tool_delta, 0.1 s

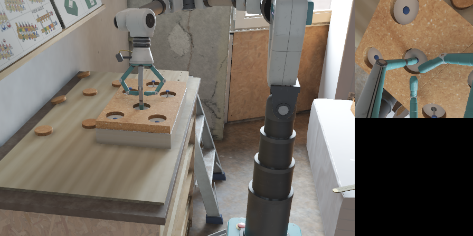R -114 605 1362, 0 96 -28, -1 28 96, 10, tips 0 2 197, 13 8 146, -14 7 146. Base. Camera 690, 1 43 90, 100 -1 0

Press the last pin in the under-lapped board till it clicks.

R499507517499500500499t500498502i500500500m500500500 B500500500
